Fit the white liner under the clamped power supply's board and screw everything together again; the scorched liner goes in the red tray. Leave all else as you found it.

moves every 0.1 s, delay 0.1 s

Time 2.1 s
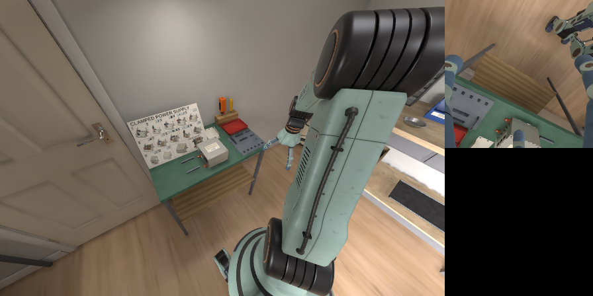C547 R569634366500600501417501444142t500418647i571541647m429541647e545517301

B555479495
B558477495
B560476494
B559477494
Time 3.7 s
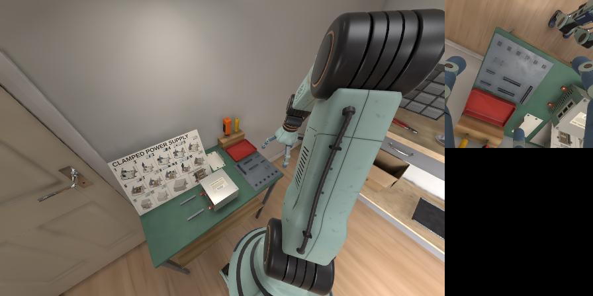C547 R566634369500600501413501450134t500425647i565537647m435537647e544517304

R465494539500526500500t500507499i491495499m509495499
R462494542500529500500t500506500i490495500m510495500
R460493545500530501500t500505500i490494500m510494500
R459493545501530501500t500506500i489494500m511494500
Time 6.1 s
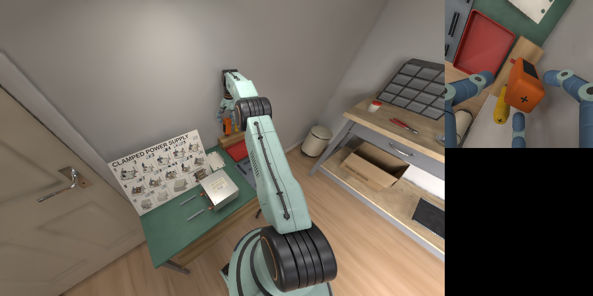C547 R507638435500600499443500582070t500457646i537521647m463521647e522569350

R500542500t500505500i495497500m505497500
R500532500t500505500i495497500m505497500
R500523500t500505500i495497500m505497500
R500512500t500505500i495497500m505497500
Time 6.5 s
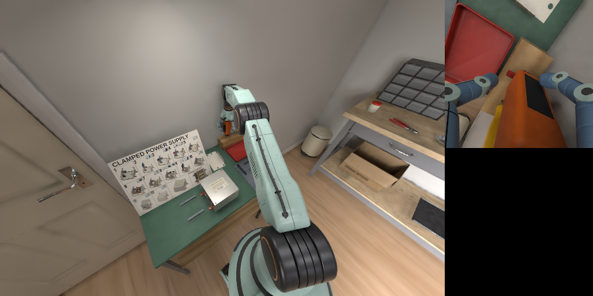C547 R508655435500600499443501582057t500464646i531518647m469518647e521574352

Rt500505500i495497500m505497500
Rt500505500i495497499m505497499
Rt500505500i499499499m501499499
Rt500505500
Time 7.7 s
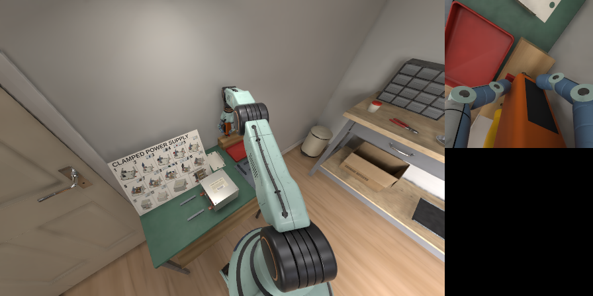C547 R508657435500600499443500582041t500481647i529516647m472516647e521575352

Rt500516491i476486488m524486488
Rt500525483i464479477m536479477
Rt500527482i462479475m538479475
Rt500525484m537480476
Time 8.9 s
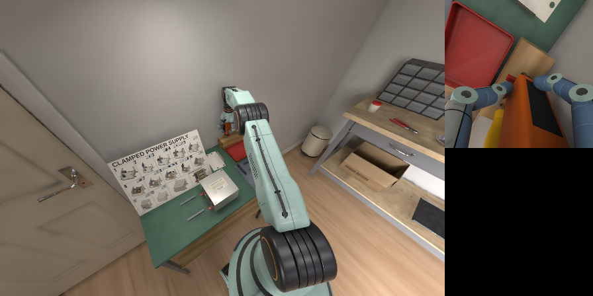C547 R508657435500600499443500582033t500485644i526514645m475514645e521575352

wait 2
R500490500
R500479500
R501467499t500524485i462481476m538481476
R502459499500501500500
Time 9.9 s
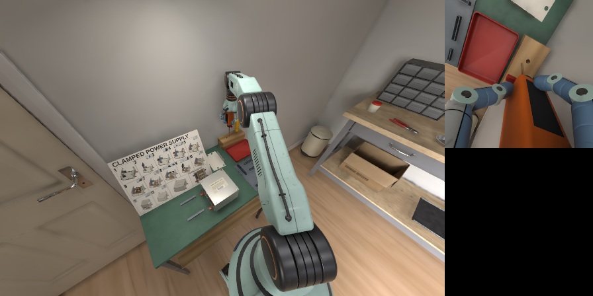C547 R513636432499600500451500587033t500485644i526514645m475514646e524562347

R558509472500531500500
R558509471499531499500
R558509471499532499500
R557509472500531500500i461482475m538482475
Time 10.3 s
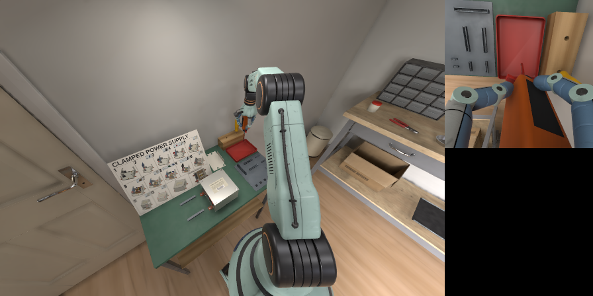C547 R537638421499600500494500600033t500485644i526514645m475514646e535546339

R559509471500532500500
R558509472500531499500
R558509472499531499500
R557510472499531500500
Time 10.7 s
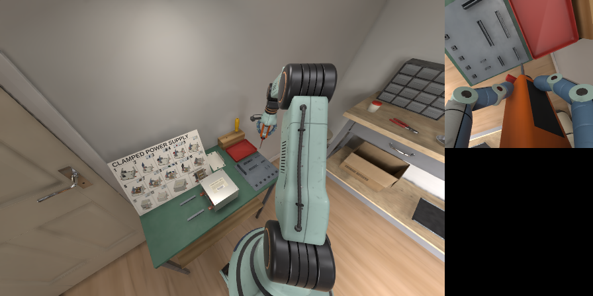C547 R562643408499600501541500591033t500485644i526515645m475514645e546539333

R555513473500532499500
R550520475500531499500
R534536482500520499500
R518552490500508499500
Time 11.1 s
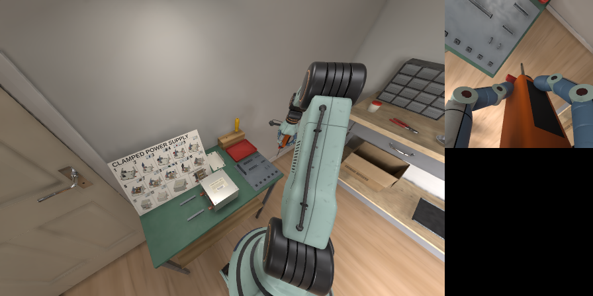C547 R586649396499600500579500561033t500485644i526515645m475514645e558539330

R506560496
R501558499t500523486i461482475m539483475
R498549498
R496536498
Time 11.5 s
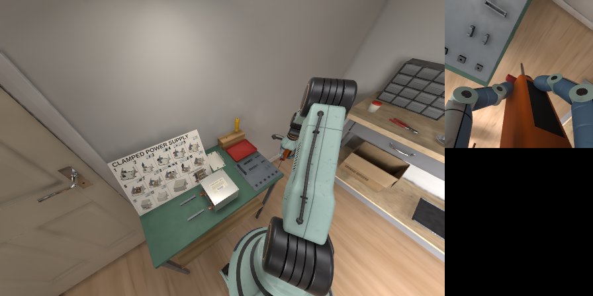C547 R591674393500600500583500555033t500485644i526515645m475514646e564551337

R493521496
R491509495
R490502494
R491500494
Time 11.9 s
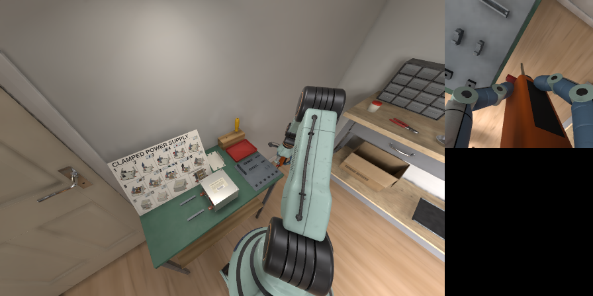C547 R589685392500600500583500556033t500485644i526515645m475515646e564556341

hold
Rt500522487
R499499499
hold
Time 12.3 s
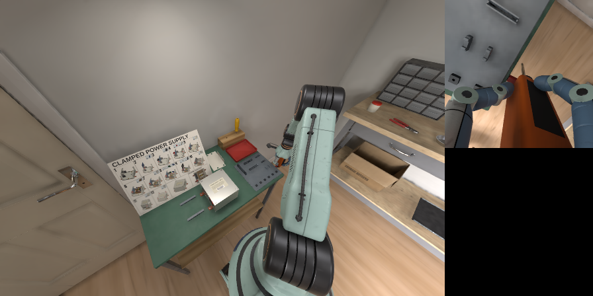C547 R587685390500600501583499556033t500486644i526515645m475515645e563555341

hold
R497500498t500521487i460482474m539482474
R496501497499500501500
R497500498
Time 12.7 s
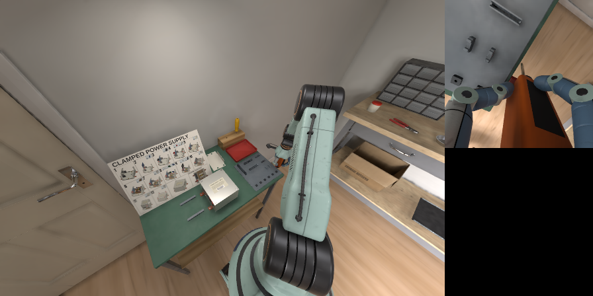C547 R586686390500600500583500556033t500485644i526515645m475515645e563555341

hold
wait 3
R500500500
hold
hold
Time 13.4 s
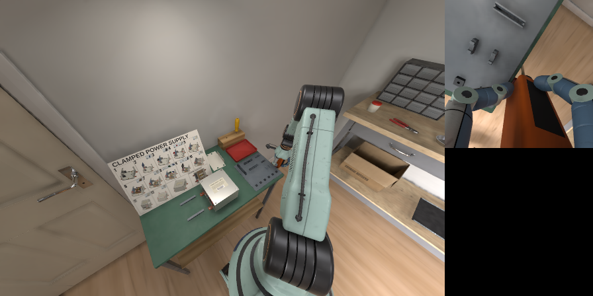C547 R585686389499600500583501556033t500485644i526515645m475515645e563555341

hold
R508488506t500520488i459483473
R514473510
R511455508
R503444502
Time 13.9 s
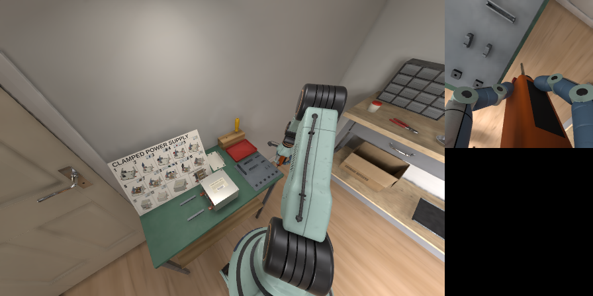C547 R588681392499600500583501556033t500485644i526515645m475515645e564554339

R495436497500499499500
R488440491500497500500
R473453480499488500500
R458469470499479500500m540482473
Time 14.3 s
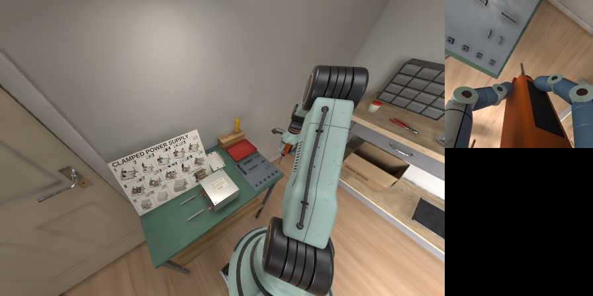C547 R587655391500600500582500557033t500485644i526515645m475514645e559538329

R450480465500476500500
R447484462499476500500
R448486462499477500500
R447485462499476501500
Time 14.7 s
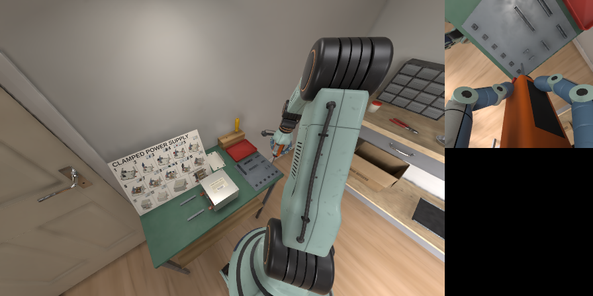C547 R567645377500600500559500581033t500485644i526515645m475514645e547524316

R447485462499476501500
R446485462499476501500t500519489i460483474m541483473
R448486463499476501500
R447486462499476501500
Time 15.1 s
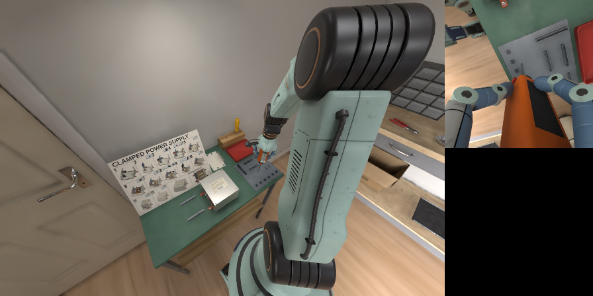C547 R544639360501600500527500596033t500485644i526515645m475514645e536515300

R447486462499477501500
R447485462499477501500
R447485462499476501500
R448486463499476501500
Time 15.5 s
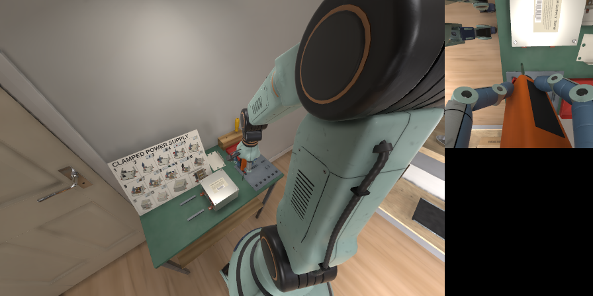C547 R521633344501600500491500600033t500485644i526515645m475514645e531510283

R449486464499477501500
R451488465499478501500
R462496473499480501500
R473505482499483501500
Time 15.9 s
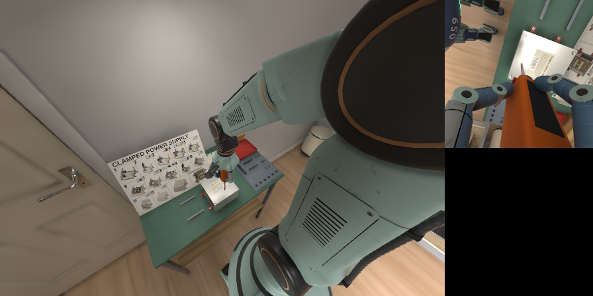C547 R498627328502600500458501591033t500485644i526515645m475514645e532508272

R486506491499491501500
R495502497
Rt500518490i459483473m541484473
R500499500500500501500
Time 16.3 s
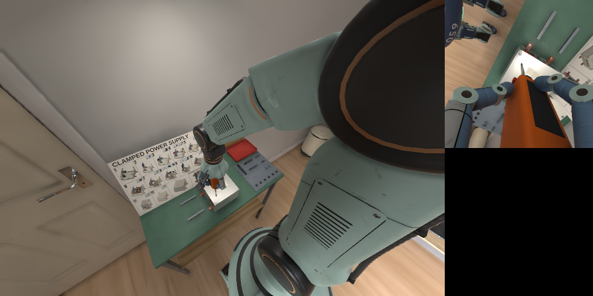C547 R491629323501600500444501583033t500485644i526515645m475514645e531508272

hold
R500500499i460483474
R501503495501500502500
R502506491
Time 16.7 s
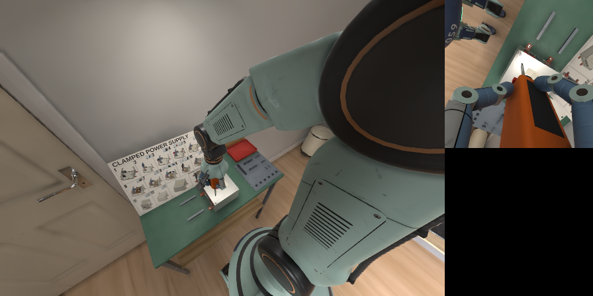C547 R491629323501600500444501583033t500485644i526515645m475515645e531508272

R501509490
R499511491
R499509495500500501500
R500505498
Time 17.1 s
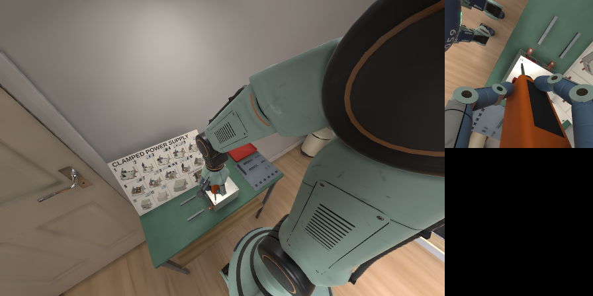C547 R491633319499600501444499583033t500485644i526515645m475515645e530508272

R500502500
hold
hold
hold
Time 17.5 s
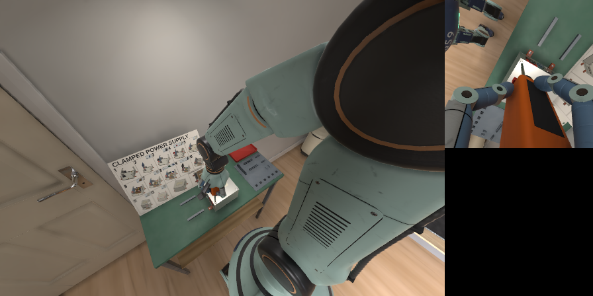C547 R491635319498600500444499583033t500485644i526515645m475515645e530508273

R501501500t500517491i459484474
R501504500
R500504500
R500503500
R500503500
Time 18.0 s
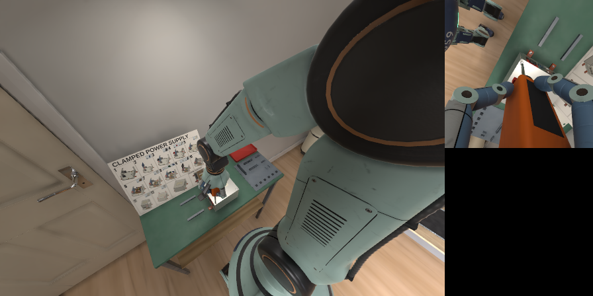C547 R491636319498600500444499583033t500485645i526515645m475514645e529508274

R500505500
R500505500m541485474
R501507499
hold
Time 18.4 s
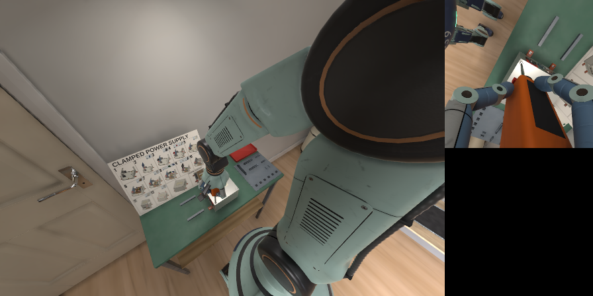C547 R491637319498600501444498583033t500485644i526515645m475514645e528509275

R500507499t500524484i464479477m536479476
hold
hold
hold
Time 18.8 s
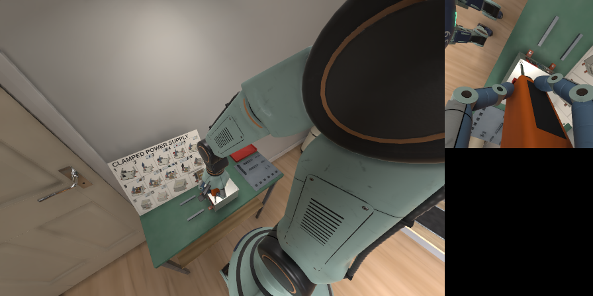C547 R491637319498600501444498583033t500486644i526515645m475514645e528509275

hold
hold
hold
hold
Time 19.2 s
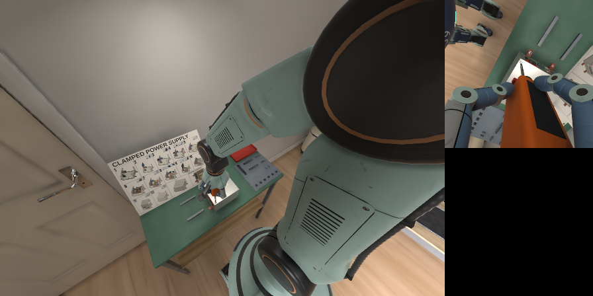C547 R491637319498600501444498583033t500486644i526515645m475514645e528509275

hold
hold
hold
hold
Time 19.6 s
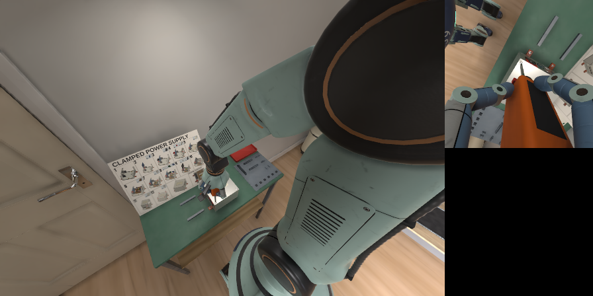C547 R491637319498600501444497583033t500486644i526515645m475514645e528509275

R500508500
hold
hold
R501508499
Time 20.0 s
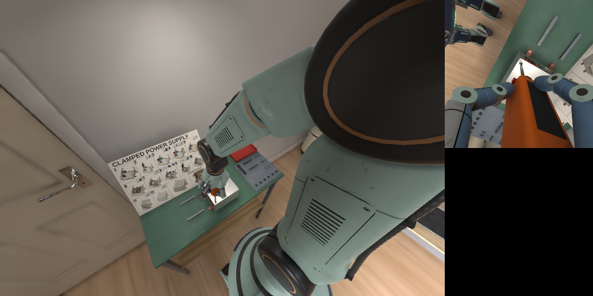C547 R491637320498600501444497583033t500486643i526515645m475514645e528509275

hold
hold
R500508499
hold
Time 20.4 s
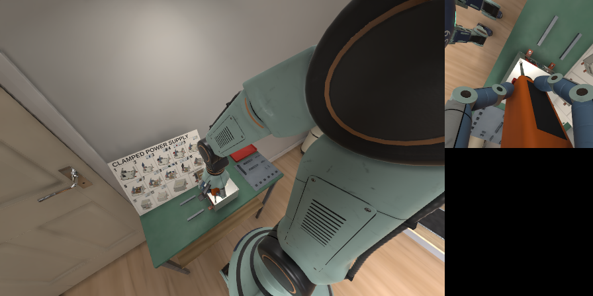C547 R491636319498600501444497583033t500486643i526515645m475514645e529509275

hold
hold
hold
hold
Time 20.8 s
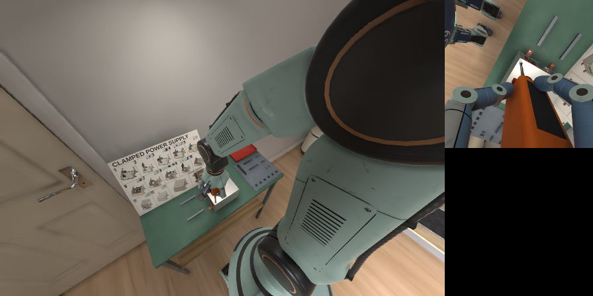C547 R491636319498600501444497583033t500486643i526515645m475514645e529509275

hold
hold
hold
R501503499
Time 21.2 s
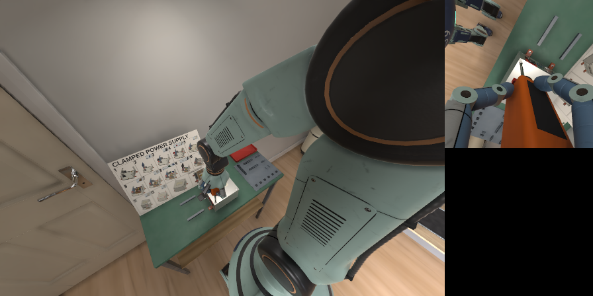C547 R491636319498600501444497583033t500486643i526515645m475514645e529509275

R501498499
R500495500
R501491501
R508486506
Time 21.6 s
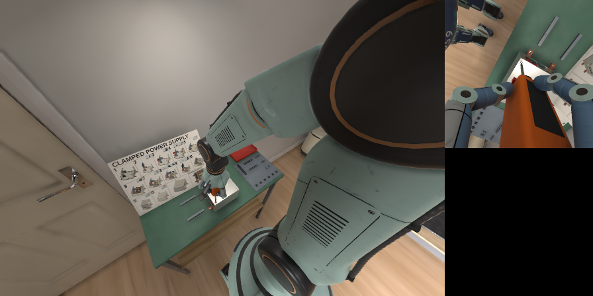C547 R491635319498600501444498583033t500485644i526514645m475513645e530508273

R517484513
R529490524
R537497531
R536500530
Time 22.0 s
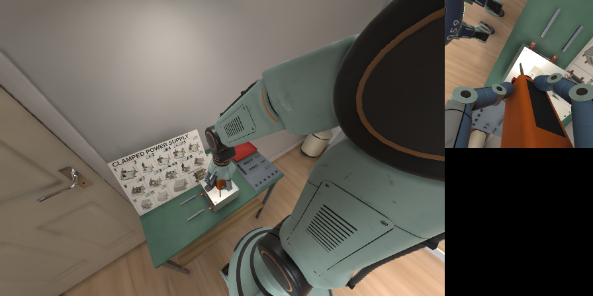C547 R499630325498600500444498583033t500485644i526514645m475513645e532508271

R529500524
R516500512
hold
hold
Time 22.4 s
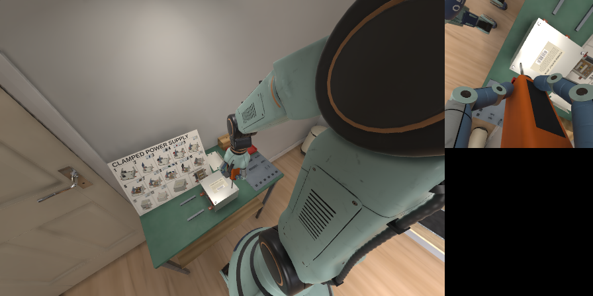C547 R511630335498600500444499583033t500485644i526514645m475513645e531508274

hold
R506501501502499500500
R512503502503499500500
R514505503
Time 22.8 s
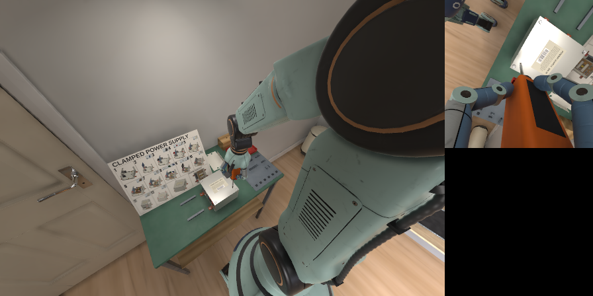C547 R512631335498600501444498583033t500485644i526514645m475513645e532508274

R512507504
R507507503
R502505501
R500503499
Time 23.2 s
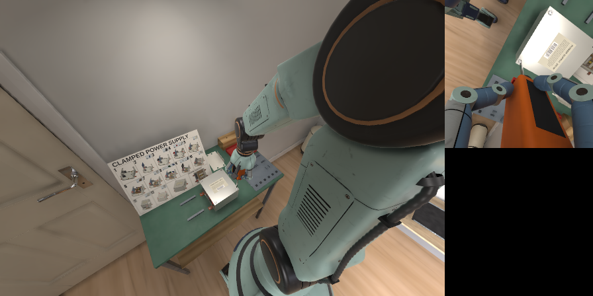C547 R517634336498600503444497582033t500485644i526514645m475513645e531509276

hold
hold
hold
R500501500
R500504500
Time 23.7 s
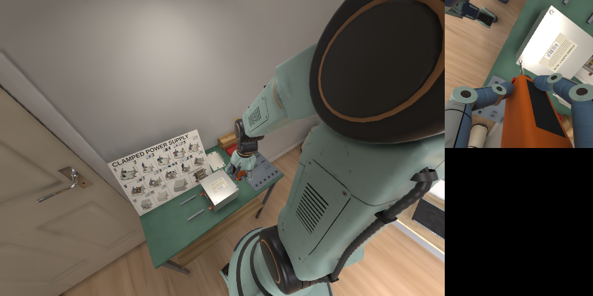C547 R517635336498600503444497582033t500485644i526514645m475513645e531509277

R500504500
R500503499
R500503499
R500504500
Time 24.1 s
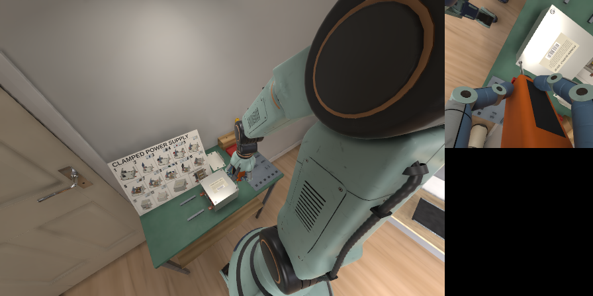C547 R517637336498600503444497582033t500485644i526514645m475513645e531509278

R500506500
R500508500
hold
R501507499
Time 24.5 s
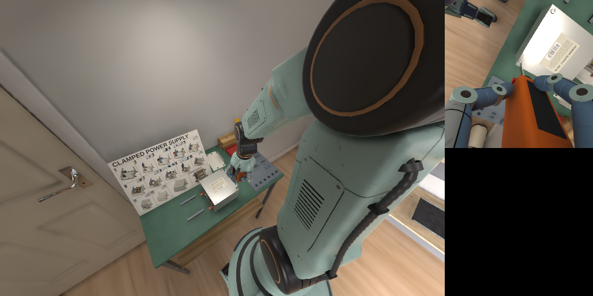C547 R517637337498600504444496582033t500486643i526515645m475513645e531509279

hold
hold
hold
hold
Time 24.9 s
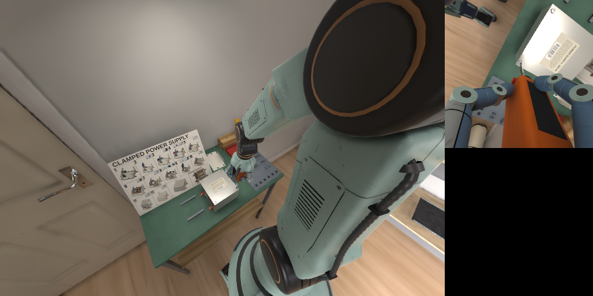C547 R517637337498600504444496583033t500486643i526515645m475514645e531509279

R500507500
hold
hold
R500507499
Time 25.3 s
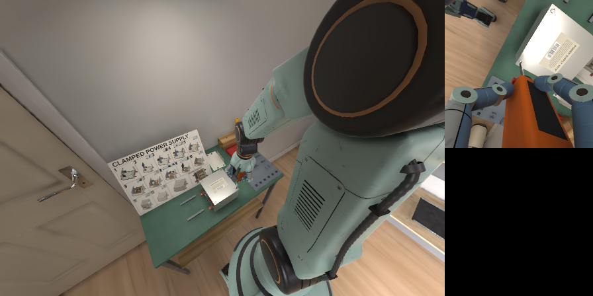C547 R517637337498600504444496583033t500486643i526515645m475514645e531509279

hold
hold
hold
hold
